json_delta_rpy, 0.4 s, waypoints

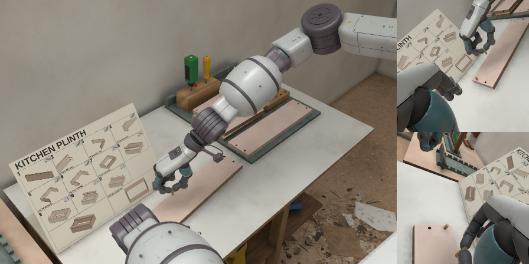R 739 164 90, 4 3 -100, 68 73 5, 0, tips 24 45 133, 28 68 135, 9 56 78. L 641 421 168, 0 0 -100, -75 66 0, 119, tips 22 14 152, 30 -130 154, 6 -130 154. Base. Camera 189 902 1078, 40 -66 -63, -85 -52 0

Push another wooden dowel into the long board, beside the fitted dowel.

{"right": {"position": {"x": -13.9, "y": 85.3, "z": -24.1}, "rotation": {"roll": 0.1, "pitch": -1.8, "yaw": -1.4}, "thumb": {"thumb_x": 1.5, "thumb_y": 6.0, "thumb_z": -2.4}, "index": {"index_x": 0.7, "index_y": -5.0, "index_z": -2.7}, "middle": {"middle_x": 0.0, "middle_y": 0.0, "middle_z": -0.1}}, "left": {"position": {"x": -0.4, "y": -0.1, "z": -0.5}}, "base": {"forward": -0.2, "left": -0.1, "turn_left": 0.0}}
